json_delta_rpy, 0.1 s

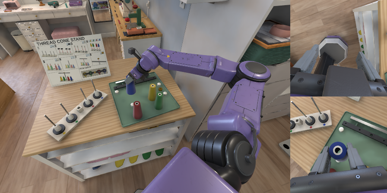R 554 -348 198, 59 19 -79, 31 -95 0, 41. L 427 278 228, 0 0 -100, 56 -83 0, 94. Base. Camera 109 -53 641, 50 -45 -74, -67 -74 0

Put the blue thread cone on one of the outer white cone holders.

{"right": {"position": {"x": 18.1, "y": 13.4, "z": 7.4}, "rotation": {"roll": 0.0, "pitch": 0.2, "yaw": 0.0}, "grip": 0.33}}
